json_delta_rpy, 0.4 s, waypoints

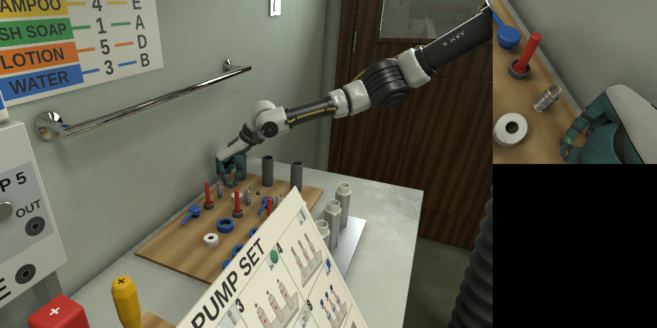R 405 -705 30, 0 1 -100, 79 -61 0, 2, tips 15 33 125, 16 57 127, 6 43 74, -10 40 66, -21 39 59. Base. Camera 891 59 515, -53 -73 -43, -81 59 -3

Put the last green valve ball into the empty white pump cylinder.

{"arm": {"position": {"x": -0.3, "y": -0.2, "z": 3.3}, "grip": 0.00, "thumb": {"thumb_x": 0.9, "thumb_y": 11.2, "thumb_z": -3.9}, "index": {"index_x": 2.0, "index_y": -12.3, "index_z": -4.9}, "middle": {"middle_x": 0.0, "middle_y": 0.0, "middle_z": -3.0}, "ring": {"ring_x": 0.0, "ring_y": 0.0, "ring_z": -3.0}, "little": {"little_x": 0.9, "little_y": 0.2, "little_z": -3.3}}, "base": {"forward": 0.1, "left": 0.1, "turn_left": 0.0}}
